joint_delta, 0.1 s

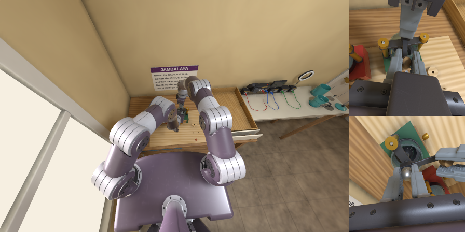R joints -7 61 21 52 0 46 -57, 574 -123 1078, -1 0 -100, -90 43 1, 19. L joints -38 51 43 78 18 -47 -3, 509 -102 1070, 76 -32 -57, -38 -92 0, 20. Torso joints 983. Base. Camera 12 -8 1844, 52 -5 -85, -10 -100 0

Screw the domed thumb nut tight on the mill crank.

R501506496495503503776488 L500500500500499501500497 B500500500
